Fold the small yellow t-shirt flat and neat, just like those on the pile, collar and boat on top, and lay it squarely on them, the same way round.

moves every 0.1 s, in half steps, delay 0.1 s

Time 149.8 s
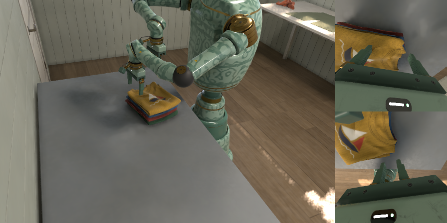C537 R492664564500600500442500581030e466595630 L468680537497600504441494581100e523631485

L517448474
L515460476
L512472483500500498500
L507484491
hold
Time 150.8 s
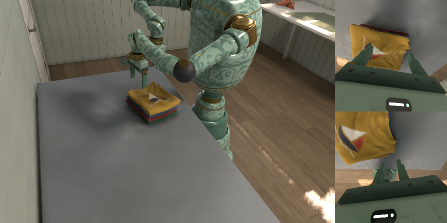C537 R492664564500600500442500581030e466595630 L473668530499600501440499580082e523621477

L535512486500484500482
L540518481500480498500
L542520481500478498482
L542524483498478498500
L540528483498478498489
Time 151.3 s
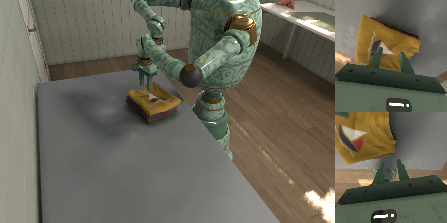C537 R492664564500600500442500581030e466595630 L483672525499600500428499569045e529623470

L534534484500478500500
L531538487500476500493
L525536489500478498500
L519534492500480498497e522524496
L513526494500486500500
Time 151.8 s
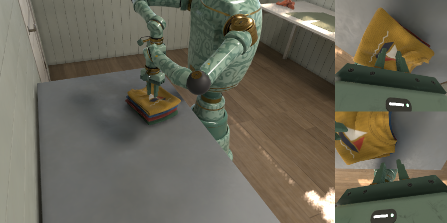C537 R492664564500600500442500581030e466595630 L491682522500600500415500552024e536627465

L509518495498490500500
L506510497498494500500
hold
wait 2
L500500500
L500504500
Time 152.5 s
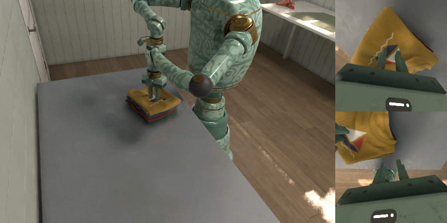C537 R492664564500600500442500581030e466595630 L493685521500600499411501546024e539630465

L500506502
L502508502
L502508500
L500508500
L500506500
